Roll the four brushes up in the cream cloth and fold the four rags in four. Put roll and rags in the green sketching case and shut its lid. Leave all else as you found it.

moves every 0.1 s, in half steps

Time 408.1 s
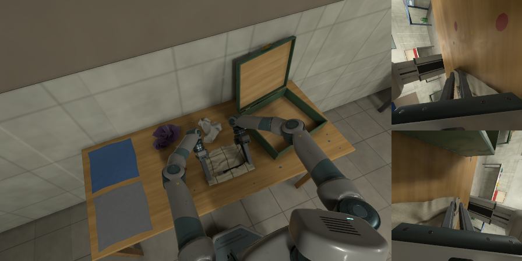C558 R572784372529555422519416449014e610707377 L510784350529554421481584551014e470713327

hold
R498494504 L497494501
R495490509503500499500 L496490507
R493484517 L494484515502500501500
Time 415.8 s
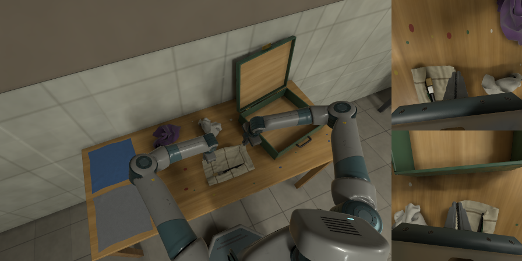C558 R566772400493598519534520408006e650676377 L506773378493598518466481592002e445676322

R514434428530500512500 L511438435531500510500
R515438426531500510500 L512442432530500512500
R516450420529500509500 L515454426530500512500
R519464415529500509500 L516466422528500511500
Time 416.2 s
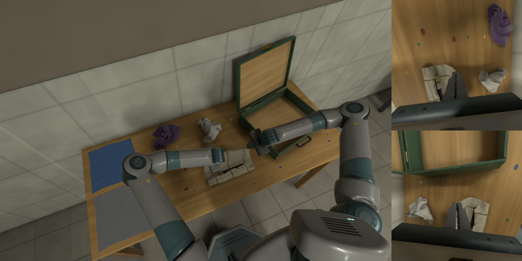C558 R569762388487592536532538413006e659675374 L508764367487593535468463587002e442670319

R520476409528500511500 L518478417528500511500
R518484417526500510500 L517486416528500511500
R511490442517500507497 L518498417528500511500e539532528
R505496471 L518506426526500510500
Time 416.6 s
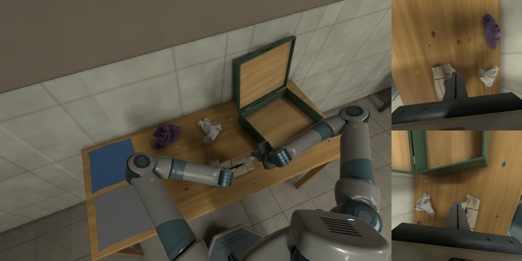C558 R572759375482585549530552420002e661680373 L511761354481585550471447579002e445673322

L513508448
R500500496501500498504 L506504472510500503500
hold
L498500495
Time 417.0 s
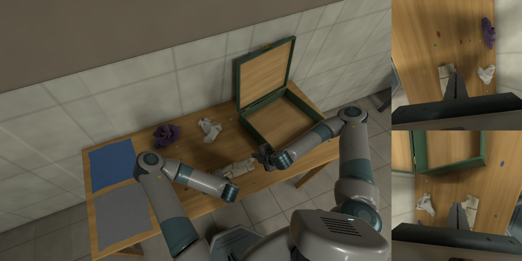C558 R573759374481585550530553421002e660681373 L513762348479580556472440575002e450678325

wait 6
L498500499
hold
hold
hold
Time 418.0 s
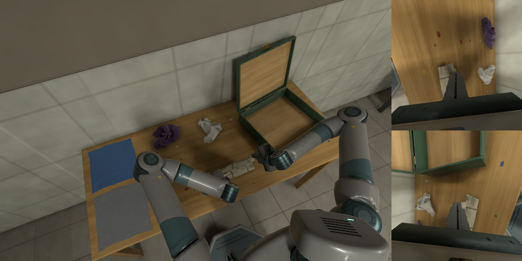C558 R573759374482585550530553421002e660681373 L513763348479580556472440575002e450678325

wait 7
R499500497e497494501 Le496498498
Re497492501 L497500496
Re497490501 Le499494497
Re498490499 Le500494500
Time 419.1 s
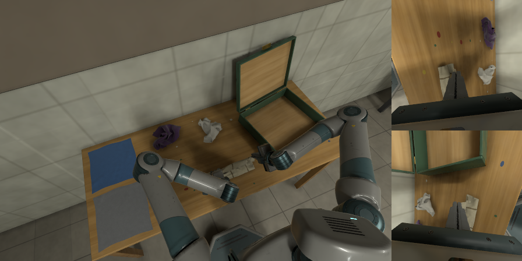C558 R573759374482585550530553421002e660680373 L513763348479580556472440575002e450678325

Re496488498 Le501490498
Re496486498 L499500497e501490498
Re495484497 Le502488496
Re495482497 Le502488496
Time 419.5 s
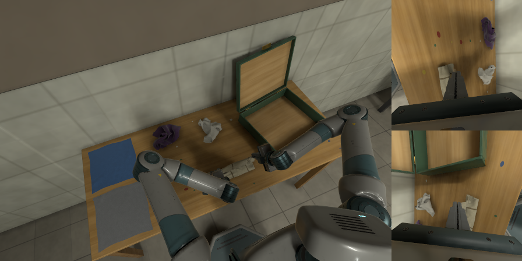C558 R573759374482585550530553421002e659678373 L513763348479580556472440575002e451676325

Re495480497 Le502486496
Re495480497 Le503486495
Re495482497 L499498497e503486495
Re495482497 Le503486495
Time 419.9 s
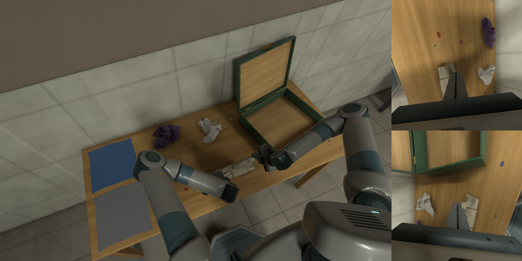C558 R573759374482585550530553421002e658674372 L513763348479580556472440575002e452674324

R499496497e496484498 Le502488496
Re496486498 L499496497e502488496
hold
hold
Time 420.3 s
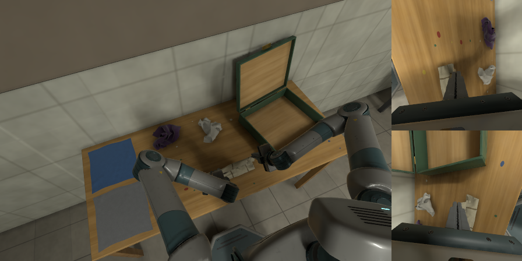C558 R573759374482585550530553421002e657672372 L513763348479580556472440575002e453672324

hold
hold
R503500486504502502500 L500500488
R507506470507502504500 L504504477
